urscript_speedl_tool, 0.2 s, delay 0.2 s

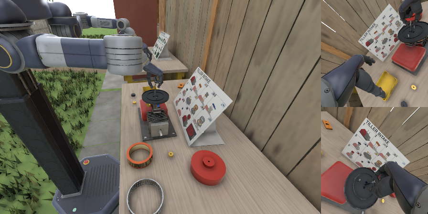R -24 341 708, -1 100 0, 98 1 21, 11, tips 15 28 124, 16 65 125, 6 43 74, -10 40 66, -21 39 59. L -125 283 994, 0 100 0, -98 0 22, 94, tips 15 7 124, 24 -102 125, 6 -101 125, -10 -40 66, -21 -39 59. Base. Camera 606, 1 56 83, 100 -1 0

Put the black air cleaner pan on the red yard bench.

speedl(in_tool([0.003, 0.003, 0.005, 0.00, 0.00, 0.00]), a=5) # right
rq_move(253) # right
set_thumb([0.000, 0.010, 0.000]) # right
set_index([0.003, -0.013, 0.001]) # right
set_middle([0.000, 0.000, 0.000]) # right
set_ring([0.000, 0.000, 0.000]) # right
set_little([0.000, 0.000, 0.000]) # right
speedl(in_tool([0.000, 0.000, 0.000, 0.00, 0.00, 0.00]), a=5) # left
rq_move(6) # left
set_thumb([0.000, 0.000, 0.000]) # left
set_index([0.000, 0.000, 0.000]) # left
set_middle([0.000, 0.000, 0.000]) # left
set_ring([0.000, 0.000, 0.000]) # left
set_little([0.000, 0.000, 0.000]) # left
set_base([0.000, 0.000, 0.00])
